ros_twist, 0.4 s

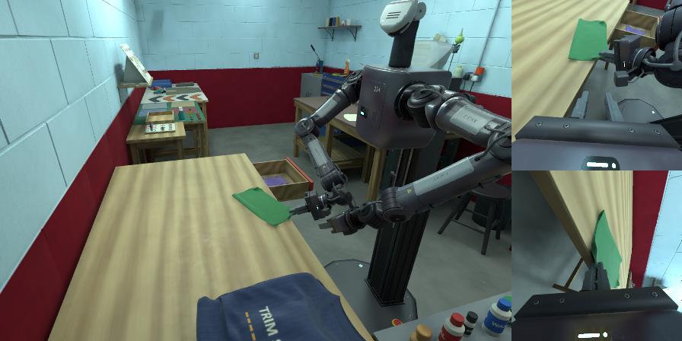R 412 31 816, 85 -29 -44, 41 -14 90, 3. L 340 210 875, 36 -70 -62, -89 -45 0, 30. Base. Camera 686 994 1463, -11 -90 -42, -99 12 0

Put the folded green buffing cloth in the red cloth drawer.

right_twist: {linear: {x: -0.002, y: 0.001, z: 0.045}, angular: {x: 0.00, y: 0.00, z: 0.00}}
right_gripper: {position: 0.000}
left_twist: {linear: {x: -0.002, y: 0.001, z: -0.002}, angular: {x: 0.00, y: 0.00, z: 0.00}}
left_gripper: {position: 0.030}
cmd_vel: {linear: {x: 0.000, y: 0.000}, angular: {z: 0.000}}
